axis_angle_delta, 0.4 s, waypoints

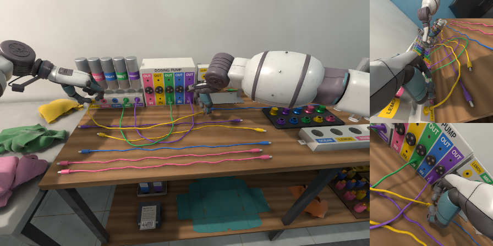R 886 -145 824, 2 -12 -99, 98 18 0, 7, tips 24 39 133, 26 79 136, 9 55 93. L 893 313 890, 27 -21 -94, -7 97 -23, 5, tips 24 -41 134, 26 -76 136, 8 -55 93. Base. Head -5 38. Camera 262 -6 1248, 78 -6 -62, -8 -100 0

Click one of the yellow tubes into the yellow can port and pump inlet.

right position: 0.5 -3.5 3.8; rotation: 0.98 0.19 0.00 7.0; gripper: 0.6; thumb: 0.0 0.0 0.0; index: 0.1 -0.2 0.0; middle: 0.0 0.0 0.0
left position: -0.1 -0.1 0.1; gripper: 0.4; thumb: -0.1 0.0 0.0; index: 0.0 0.1 0.0; middle: 0.0 0.1 0.0
base: 0.0 0.0 0.0
head: 0.1 0.0
